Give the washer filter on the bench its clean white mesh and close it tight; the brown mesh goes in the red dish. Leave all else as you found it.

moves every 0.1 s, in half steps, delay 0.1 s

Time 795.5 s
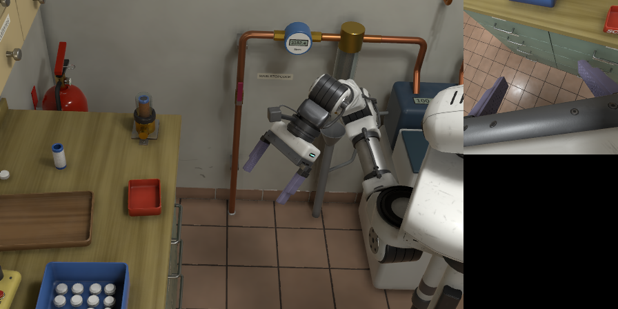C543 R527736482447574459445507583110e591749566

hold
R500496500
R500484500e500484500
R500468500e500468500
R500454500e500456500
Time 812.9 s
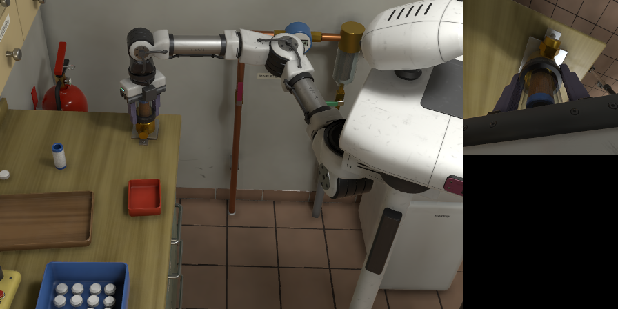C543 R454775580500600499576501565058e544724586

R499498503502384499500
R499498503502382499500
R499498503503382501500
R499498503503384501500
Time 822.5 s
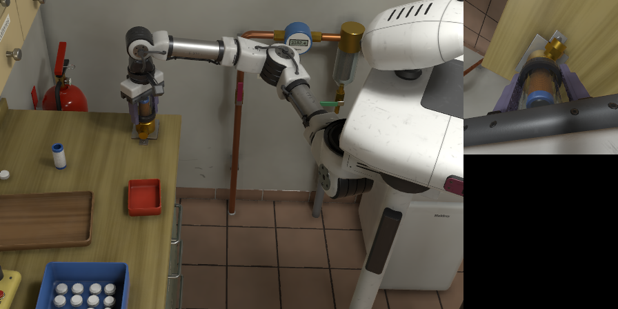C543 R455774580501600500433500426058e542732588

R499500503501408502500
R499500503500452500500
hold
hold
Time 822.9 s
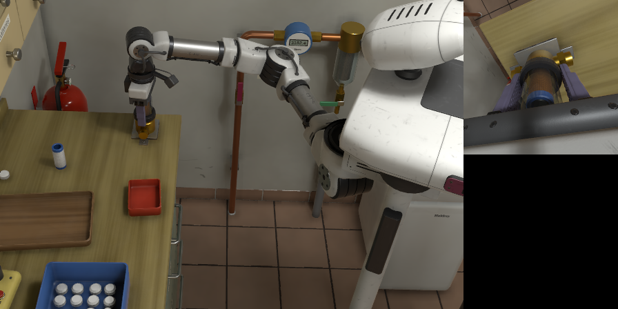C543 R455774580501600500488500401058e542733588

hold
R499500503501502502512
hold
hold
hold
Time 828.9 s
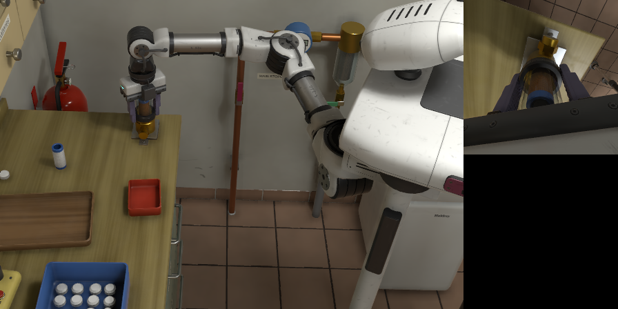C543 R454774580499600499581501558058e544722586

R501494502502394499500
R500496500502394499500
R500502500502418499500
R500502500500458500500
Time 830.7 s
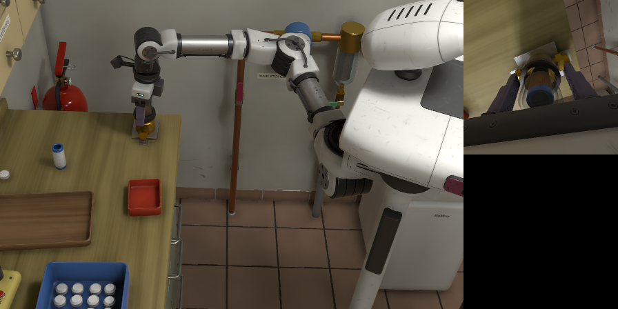C543 R454773581488599505516497599070e548725588

R495492503511514535500
R495492503511514535500
R496492502510516533500
R496492502510516533500
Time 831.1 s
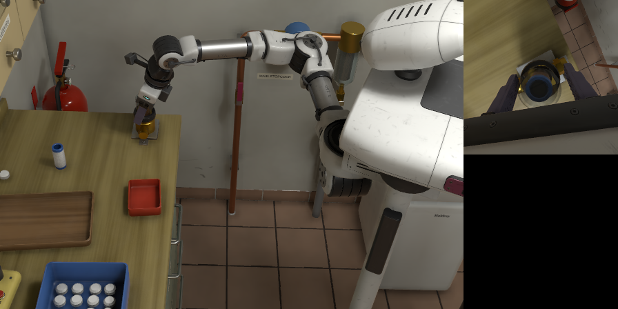C543 R453771581465592515528495596070e560725591

R497490504513514534500e540510509
R497490504513514534500
R497488504510514533500
R497490504510514533500
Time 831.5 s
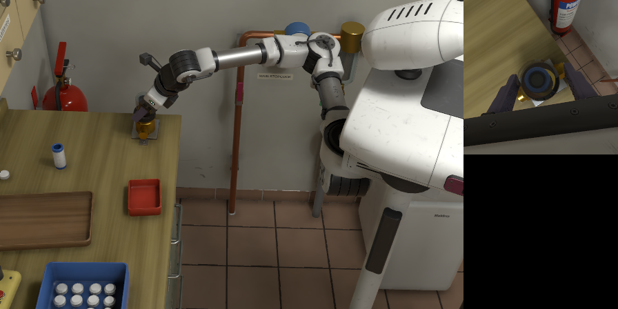C543 R452769582446580527539495592070e568726593

R497490504510516533500
R499490503512514532500
R499490503510512529500
R499492503506508520500
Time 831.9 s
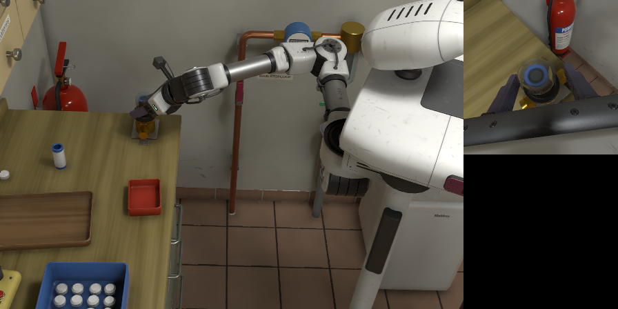C543 R452766582433563539549498587070e573730594

R498496501503504510500
hold
hold
hold
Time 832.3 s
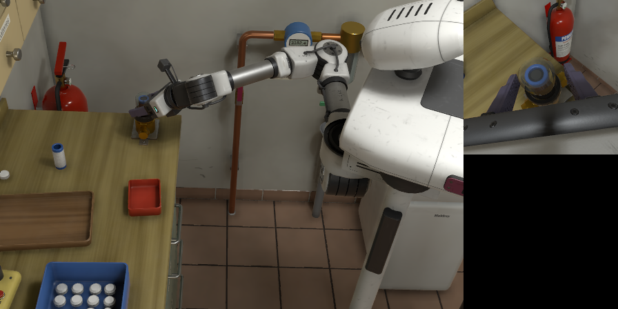C543 R452766582430558542552500586070e574733595

R501500502500500500467
hold
hold
hold
hold
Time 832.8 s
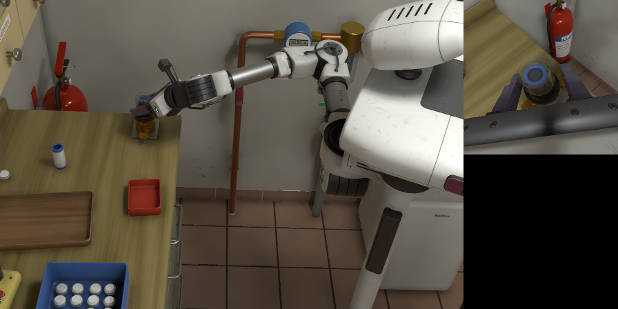C543 R452766583430558542552500586053e575733595

hold
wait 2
R501490502499500498492
R500468500
R500444500
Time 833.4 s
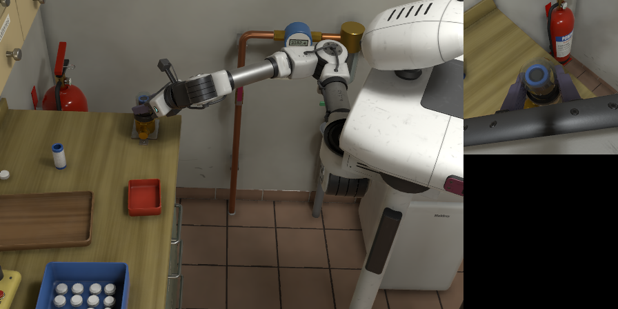C543 R451766582430558542552500586043e575732595

R499430498
R498424496e499456489
R498422496e498454487
R496430479501496502500
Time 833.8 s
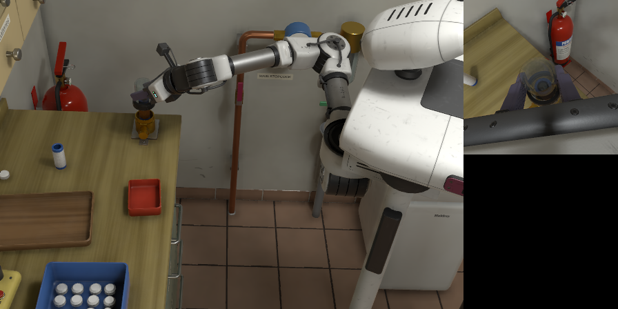C543 R451752582431559542552500586043e574725593

R490448446501490502500
R485474418502484499500
R482500399500480500500
R481526397500480500500
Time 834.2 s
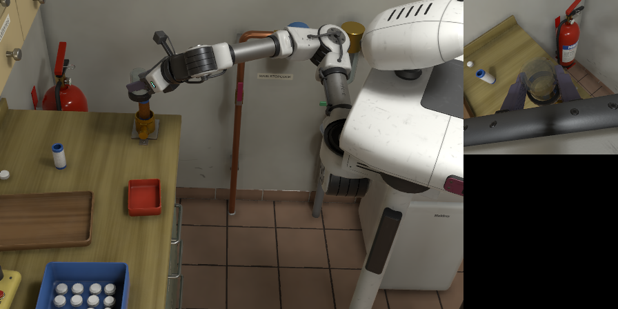C543 R450741573428558538546500589043e571719591

R484550403500480500500
R488574423500484500500
R492592450500490500500e472538507
R494600476500494500500e482544509
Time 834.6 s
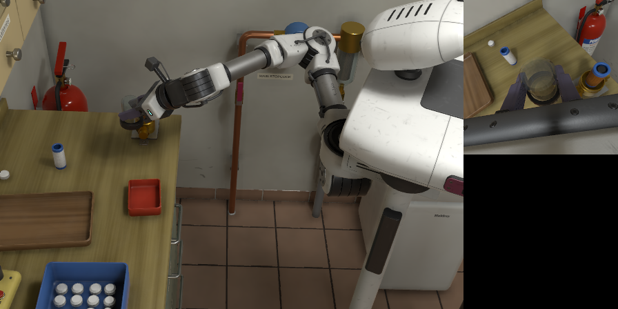C543 R446750553424558528534499594043e563722591

R498598492e489550510
R502584499e493546508
R502560499e496532506
R500540500
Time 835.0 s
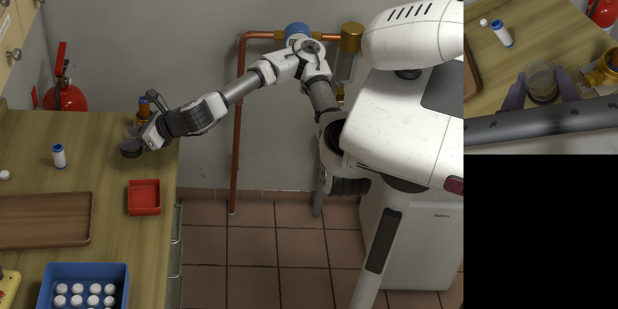C543 R446770550423558526532499595043e560732593

R500530500
R500522500
R500510500
hold
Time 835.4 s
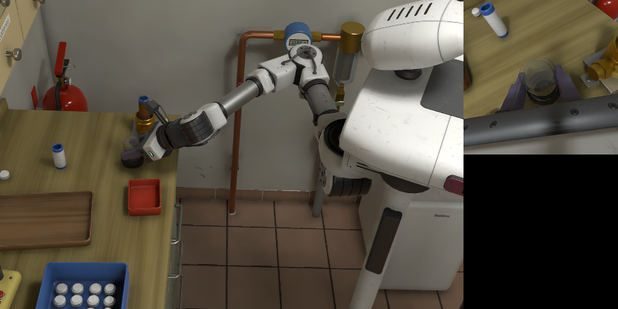C543 R446777550423558526532499595043e559736593

hold
R501502502499500498525
hold
hold
hold
